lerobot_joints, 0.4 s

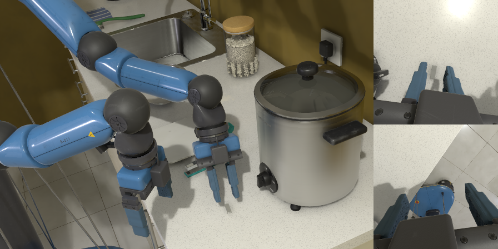R joints -5 34 80 0 -114 5, 617 -165 129, 0 0 -100, 0 -100 0, 94. L joints -15 43 46 17 -71 -45, 702 -13 50, 23 -35 -91, -83 -55 0, 30. Torso joints 785. Camera 1003 -679 726, -40 73 -55, 91 38 -15
{"right_j1.pos": -5.4, "right_j2.pos": 34.0, "right_j3.pos": 79.8, "right_j4.pos": 0.0, "right_j5.pos": -113.8, "right_j6.pos": 5.3, "right_grip.pos": 100, "left_j1.pos": -14.8, "left_j2.pos": 42.7, "left_j3.pos": 46.2, "left_j4.pos": 17.2, "left_j5.pos": -70.8, "left_j6.pos": -44.9, "left_grip.pos": 32, "t1.pos": 785.0}

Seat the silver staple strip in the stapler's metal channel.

{"right_j1.pos": -5.4, "right_j2.pos": 34.0, "right_j3.pos": 79.8, "right_j4.pos": 0.0, "right_j5.pos": -113.8, "right_j6.pos": 5.3, "right_grip.pos": 100, "left_j1.pos": -14.8, "left_j2.pos": 43.0, "left_j3.pos": 44.6, "left_j4.pos": 17.4, "left_j5.pos": -69.6, "left_j6.pos": -45.3, "left_grip.pos": 29, "t1.pos": 785.0}
